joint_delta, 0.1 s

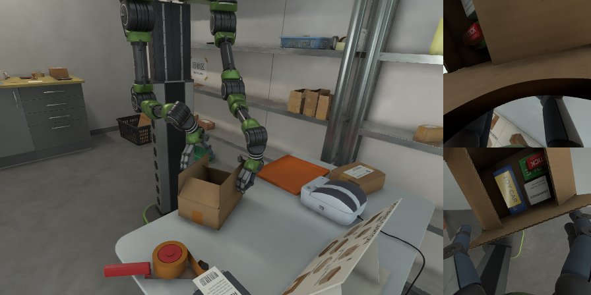R joints -5 -7 107 41 -94 81, 442 -112 187, 20 5 -98, 25 -97 0, 126, tips 0 -86 139, 12 87 139, -12 85 140. L joints -17 30 45 -7 -78 -61, 608 3 101, 9 -52 -85, -14 84 -53, 0, tips 0 6 145, 12 -3 146, -12 -3 146. Torso joints 718. Base. Camera 1298 -577 666, -76 52 -39, 55 84 4

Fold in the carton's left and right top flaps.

R488564414503516489500t500499500i500498501m500499500 L500500500500502500500t500498500i500502500m500502500 B500500500
